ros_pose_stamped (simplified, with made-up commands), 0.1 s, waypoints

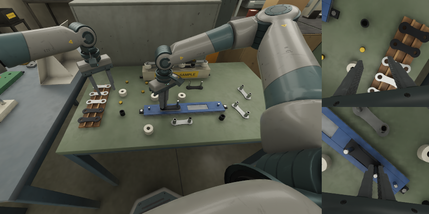R 533 -197 47, -1 0 -100, -28 96 0, 10. L 683 60 109, 0 0 -100, -26 97 0, 63. Camera 130 -29 533, 61 -24 -75, -36 -93 0
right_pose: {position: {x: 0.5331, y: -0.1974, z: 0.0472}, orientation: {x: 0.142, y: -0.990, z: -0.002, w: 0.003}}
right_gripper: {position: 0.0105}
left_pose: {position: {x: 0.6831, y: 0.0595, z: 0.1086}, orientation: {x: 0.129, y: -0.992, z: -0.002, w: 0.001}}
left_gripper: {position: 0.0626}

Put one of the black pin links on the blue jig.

right_pose: {position: {x: 0.5335, y: -0.1989, z: 0.0399}, orientation: {x: 0.140, y: -0.990, z: -0.001, w: 0.003}}
right_gripper: {position: 0.0004}
left_pose: {position: {x: 0.6831, y: 0.0598, z: 0.1087}, orientation: {x: 0.129, y: -0.992, z: -0.002, w: 0.001}}
